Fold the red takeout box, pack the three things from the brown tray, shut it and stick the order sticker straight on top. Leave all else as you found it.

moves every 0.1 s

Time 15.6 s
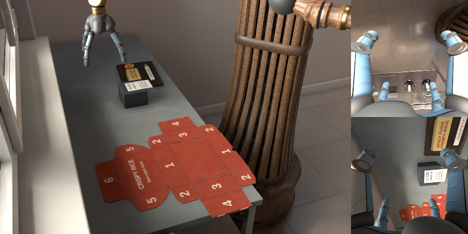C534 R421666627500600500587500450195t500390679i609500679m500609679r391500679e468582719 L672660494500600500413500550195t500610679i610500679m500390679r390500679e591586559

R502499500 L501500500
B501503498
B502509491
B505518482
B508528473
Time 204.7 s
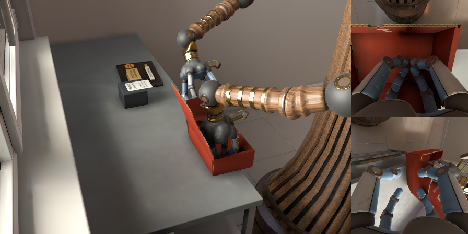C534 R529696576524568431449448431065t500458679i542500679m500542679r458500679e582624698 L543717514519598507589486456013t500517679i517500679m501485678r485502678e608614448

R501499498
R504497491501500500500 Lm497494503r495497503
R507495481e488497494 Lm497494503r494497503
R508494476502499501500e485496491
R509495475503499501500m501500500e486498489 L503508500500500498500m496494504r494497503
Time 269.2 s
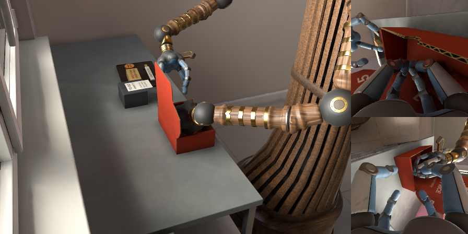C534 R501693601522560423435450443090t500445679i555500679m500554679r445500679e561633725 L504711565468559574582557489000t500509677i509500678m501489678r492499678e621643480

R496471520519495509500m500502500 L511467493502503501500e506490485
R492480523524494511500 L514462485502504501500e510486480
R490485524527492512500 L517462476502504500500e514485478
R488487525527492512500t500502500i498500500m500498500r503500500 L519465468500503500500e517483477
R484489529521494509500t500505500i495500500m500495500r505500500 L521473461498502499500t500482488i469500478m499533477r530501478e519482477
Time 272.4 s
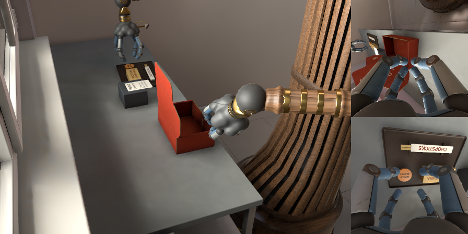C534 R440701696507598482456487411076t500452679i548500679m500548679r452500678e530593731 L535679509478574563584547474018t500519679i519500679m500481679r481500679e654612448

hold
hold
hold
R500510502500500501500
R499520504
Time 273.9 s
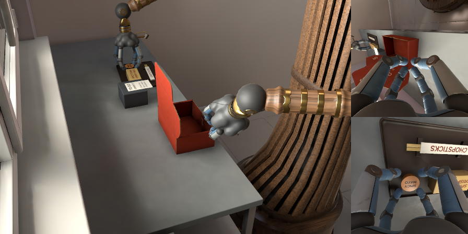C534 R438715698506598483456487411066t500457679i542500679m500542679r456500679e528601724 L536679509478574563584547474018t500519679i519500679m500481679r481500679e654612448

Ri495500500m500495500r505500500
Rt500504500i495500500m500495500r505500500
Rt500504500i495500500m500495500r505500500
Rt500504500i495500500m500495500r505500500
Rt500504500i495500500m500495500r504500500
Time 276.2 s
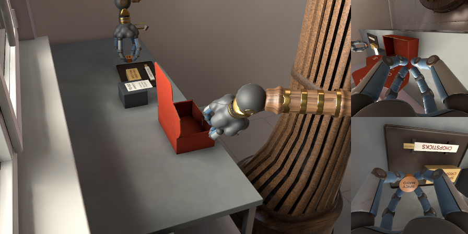C534 R438701698505598483456487411043t500468678i531500678m500531679r468500678e530595730 L536679509478574563584547474018t500519679i519500679m500481679r481500679e654612448

R501465500e500483508
R501478499e499490503
R501491500e497496499
hold
R501499500
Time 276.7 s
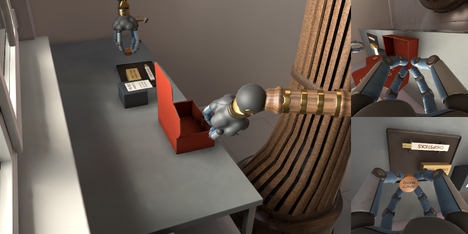C534 R438693698506598482456487411043t500468678i531500678m500531679r468500678e531589733 L535679509478574563584547474018t500519679i519500679m500481679r481500679e654612448

hold
hold
hold
R502499500
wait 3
R509497489
R517496476501501501500
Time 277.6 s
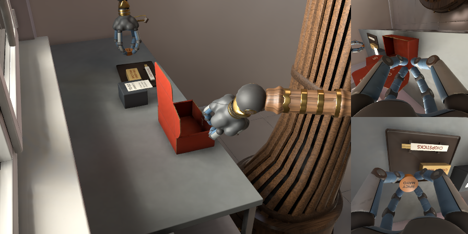C534 R440693696506598482456486411043t500468678i531500678m500531679r468500678e532590734 L535679509478574563584547474018t500519679i519500679m500481679r481500679e654612448

R524496466502501501500e506496507
R529495460503500501500e503495505
R530495456e501497502
R530495455502500500500e498498499
R531495456502500500500e496498497
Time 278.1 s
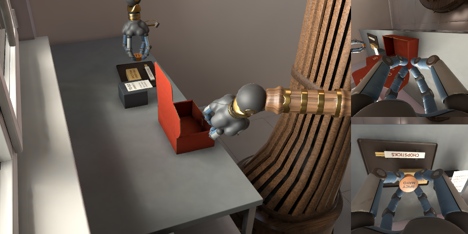C534 R454691674504599487456490411043t500468678i531500678m500531679r468500678e534587738 L536679509478574563584547474018t500519679i519500679m500481679r481500679e654612448

R531495456502499500500e494501494
R531495456502499500500e492501492
R531495456502500501500e490501490
R530495456502500501500e488502487
R531496456502500500500e486504484
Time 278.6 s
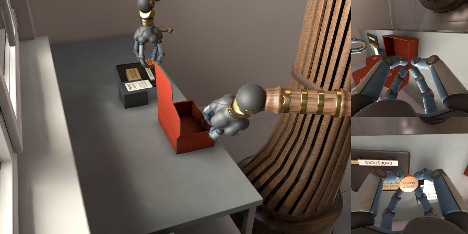C534 R469689652502600491456493410043t500468678i531500678m500531679r468500678e531587734 L536679509478574563584547474018t500519679i519500679m500481679r481500679e654612448

R531496456502500500500e484504481
R530495456502500500500e482504478
R530495456502500500500
R531496457502499500500
R529496456502499501500
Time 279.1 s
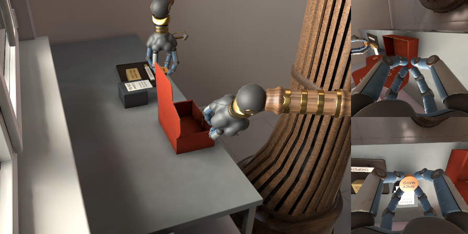C534 R488687625501600497456497410043t500468678i531500678m500531679r468500678e522590723 L536679509478574563584547474018t500519679i519500679m500481679r481500679e654612448

R528496455502500501500e479508464
R527497454e480508462
R524497454e483510461
R522498453497500499500i489499496e487513464 L501499501
R520500452494500498500e491515467
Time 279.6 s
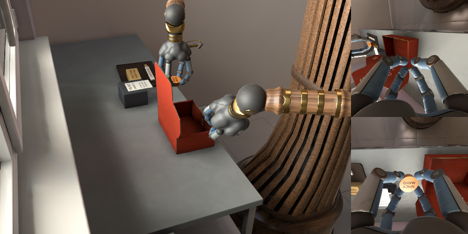C534 R501685599501600497456498410043t500468678i531500679m500531679r468500678e512595703 L536679509478574563584547474018t500519679i519500679m500481679r481500679e654612448

R517500452493500498500
R516500452494500498500
R515500451494499498500
R515501451493500498500e496513465
R515500451493500498500
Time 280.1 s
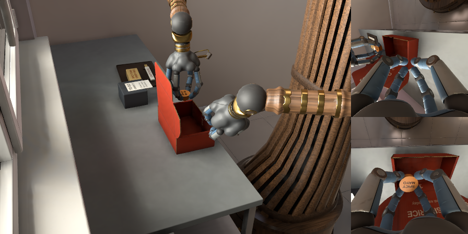C534 R510686571505599486456490411043t500468678i531500679m500531679r468500678e509604684 L536679509478574563584547474018t500519679i519500679m500481679r481500679e654612448

R515500452493500498500
R514502452493500498500
R513507455493500499500e502512466
R507523468495500500500
R500538483497500500500
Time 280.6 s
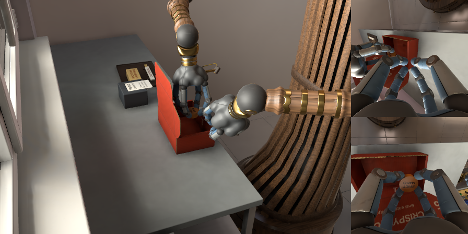C534 R516689546508597477456483412043t500468678i531500679m500531679r468500678e510611665 L536679509478574563584547474018t500519679i519500679m500481679r481500679e654612448

R497544494
R496542499e510516492
R497532500
R499522498
R501517496
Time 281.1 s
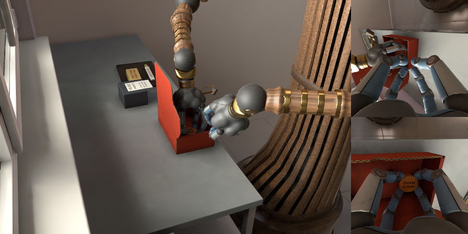C534 R515711542509597475456482412043t500468678i531499679m500531679r468500678e515619661 L536679509478574563584547474018t500519679i519500679m500481679r481500679e654612448

R501514496
R501508498
hold
hold
hold
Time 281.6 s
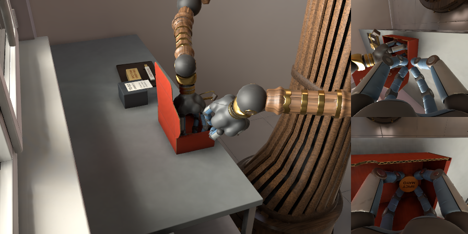C534 R515715540509597475456482412043t500468678i531499679m500531679r468500678e516621659 L536679509478574563584547474018t500519679i519500679m500481679r481500679e654612448

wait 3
R500499502
R500499503
R500499502
hold
hold
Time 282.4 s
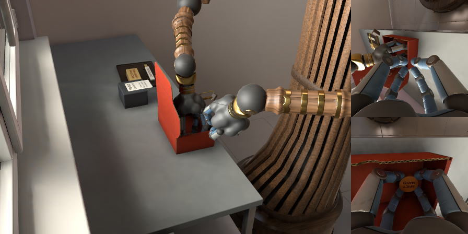C534 R515715541508597475456481412043t500468678i531499679m500531679r468500678e516621659 L536679509478574563584547474018t500519679i519500679m500481679r481500679e654612448

Rt500506498i492500497m500492497r508500497
Rt500502499i497500499m500497499r503500499
Rt500499500i501500500m500501500r499500500
Rt500499500i501500500m500501500r499500500
Rt500498500i502500500m500502500r498500500
Rt500497500i502500500m500502500r498500500
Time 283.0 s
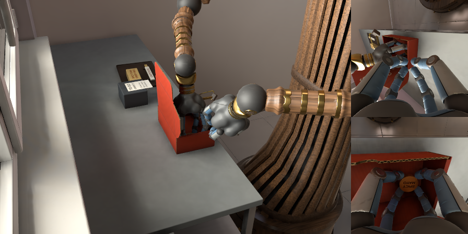C534 R515715541508597475456482412048t500466679i533500679m500533679r466500679e516621659 L536679509478574563584547474018t500519679i519500679m500481679r481500679e654612448

Rt500494500i507500500m500507500r495500500
Rt500492500r494500500
Rt500492501i505500500r496500500
Rt500493501i504500500m500503500
R501498502r499500500
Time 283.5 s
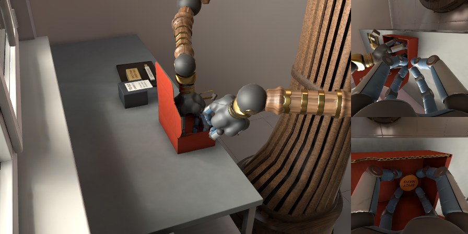C534 R515715541508597475456482412060t500459678i539499679m500539679r460500679e516621659 L536679509478574563584547474018t500519679i519500679m500481679r481500679e654612448

R500488504t500495501i503501500m500502500
R500477507t500499501i501501500e493489506
R501468509t500502499i496501498m500496498r503500499e490485509
R504463510t500506498i491500497m500491497r508500497e491485510
R504460516501500500500t500501500i499500500m500499500r500500501e491484514
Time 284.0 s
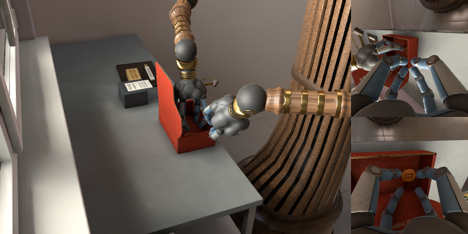C534 R516699545508597475456481412057t500459678i536500677m500535677r465500677e513616665 L536679509478574563584547474018t500519679i519500679m500481679r481500679e654612448

R503462525502500501500t500502500i498500500m500498500r502500500e491482519
R496474537504500501500t500500501i505500502m500505502r495500502
R489486547506500501500m500504501
R486493551507500501500i503500501e498486532
R485495551506500502500e498484532
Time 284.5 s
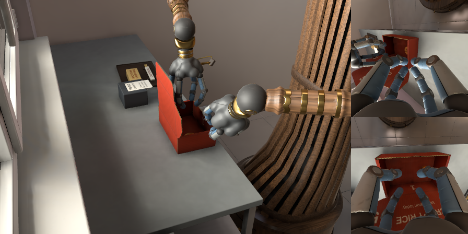C534 R511689568505599483456487411062t500459679i540500679m500540679r460500679e510607681 L536679509478574563584547474018t500519679i519500679m500481679r481500679e654612449

R485495551506500502500e500484532
R485495551507500501500e501484530
R485495551507500501500e502483529
R485495550507500502500e504484529
R482495550507500502500e504482527
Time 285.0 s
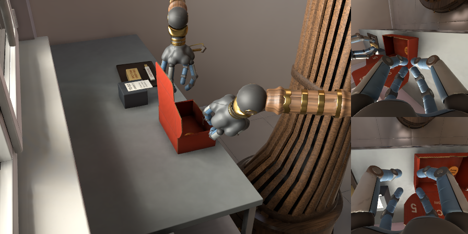C534 R503686596501600495456496410062t500459679i540500679m500540679r460500679e512598700 L536679509478574563584547474018t500519679i519500679m500481679r481500679e654612448

R480497549506500501500t500498500i503500500m500503500r497500500e505483526
R475498547504500501500t500492500i509500500m500508500r491500500e507485527
R473499546t500487500i514500500m500513500r486500500e510486528
R471500544501501500500t500484500i517500500m500517500r483500500e511488526
R468500542t500483500i518500500m500518500r482500500e510490522
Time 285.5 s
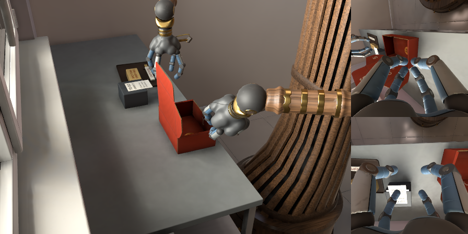C534 R487686621500600500456500410093t500443679i556500679m500556679r444500679e517590717 L536679509478574563584547474018t500519679i519500679m500481679r481500679e654612448

R467501540501501500500t500484500i516500500m500517500r484500500e509491519
R466501540500502500500t500490500i511500500e509493516
R466501540e508493514
R467501540500501501500e506494511
R467501540501501501500e505495509
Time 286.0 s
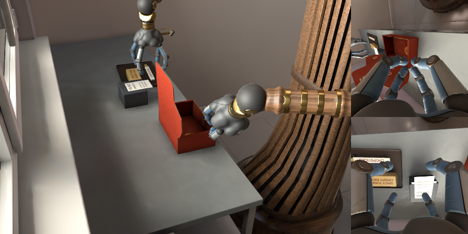C534 R468687643500600500454500411119t500430679i569500679m500569679r431500679e523585726 L536679509478574563584547474018t500519679i519500679m500481679r481500679e654612448

R466501540501501501500e504497506
R466500540500502501500e503496505
R467502539e501498502
R470508536e499503498
R474515531500501501500e498507495
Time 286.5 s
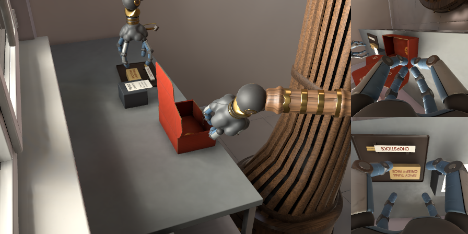C534 R450690664500600499452499412120t500430679i569500679m500569679r431500679e525584729 L536679509478574563584547474018t500519679i519500679m500481679r481500679e654612448

R485521518
R496523506
R501515499
R502504499
R502499499501500500500
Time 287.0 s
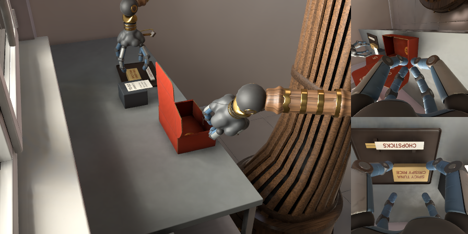C534 R447698668500600500452499413120t500430679i569500679m500569679r431500679e525589727 L536679509478574563584547474018t500519679i519500679m500481679r481500679e654612448

R502499500
hold
hold
hold
R501499499
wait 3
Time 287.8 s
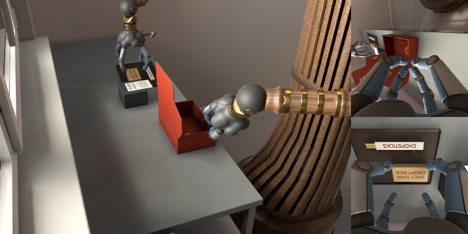C534 R447698667500600500452500413120t500430679i569500679m500569679r431500679e525589727 L536679509478574563584547474018t500519679i519500679m500481679r481500679e654612448

R501510499
R501520498
R501523498
R500521499e498511490
R501521499e498510490
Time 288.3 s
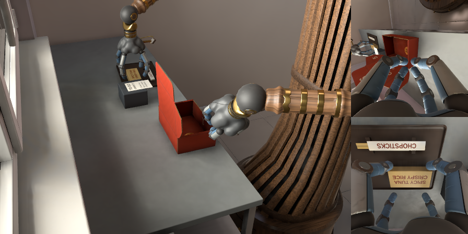C534 R447708667500600500452500413120t500430679i569500679m500569679r431500679e524595723 L535679509478574563584547474018t500519679i519500679m500481679r481500679e654612448

R502518500e498510491
R501510501
R501502500
hold
Rt500503500i497500500m500497500r503500500
Rt500505500i495500500m500495500r505500500
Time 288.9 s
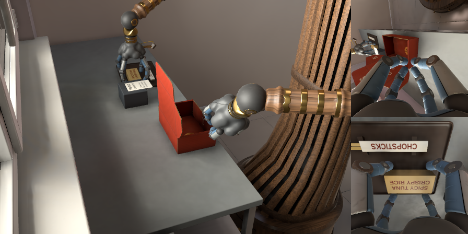C534 R447713666500600500452500413117t500432679i568500679m500568679r432500679e524597722 L536679509478574563584547474018t500519679i519500679m500481679r481500679e654612448

Rt500505500m500495500
Rt500505500i495500500m500495500r505500500
Rt500505500i495500500m500495500r505500500
Rt500505500i495500500m500495500r505500500
Rt500505500i495500500m500495500r506500500
